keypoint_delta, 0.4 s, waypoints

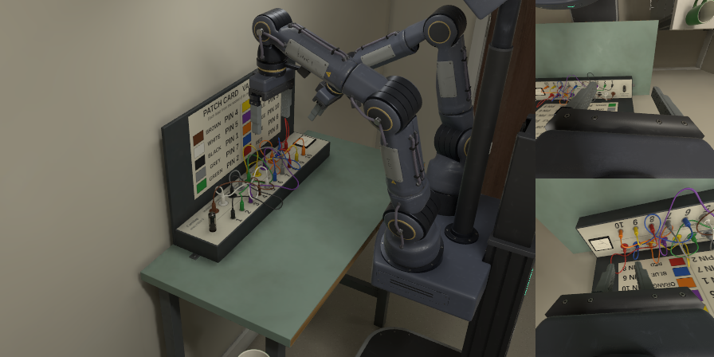R 156 877 1778, -40 86 30, -60 0 -80, 36. L 9 647 1280, -1 100 0, -61 -1 -79, 100. Base. Camera 1110, 0 53 85, 100 0 0

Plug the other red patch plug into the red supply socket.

R567449453559517528498518420 L499500501 B500500500
